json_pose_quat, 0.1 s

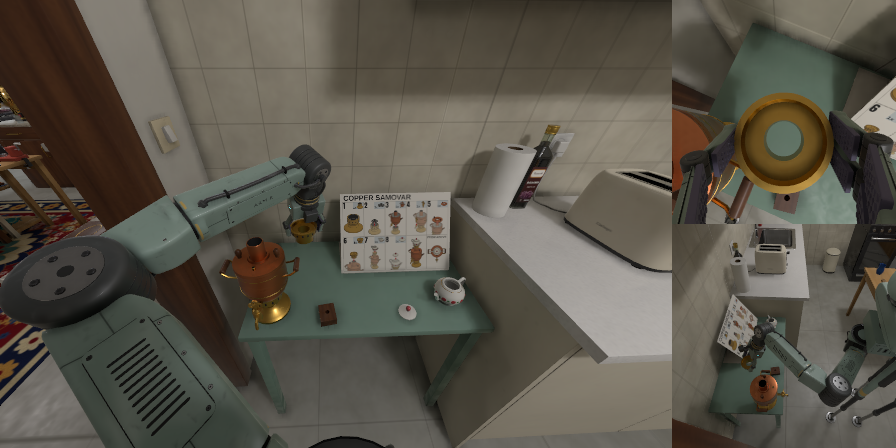R 776 170 257, 36 22 -91, 52 -85 1, 80. Base. Camera 244 10 648, 82 9 -57, 11 -99 0
{"arm": {"position": [0.776, 0.170, 0.257], "rotation": [0.055, -0.939, -0.267, -0.208], "gripper": 0.080}, "base": [0.000, 0.000, 0.000]}

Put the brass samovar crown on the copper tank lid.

{"arm": {"position": [0.746, 0.198, 0.288], "rotation": [0.057, -0.940, -0.267, -0.207], "gripper": 0.065}}
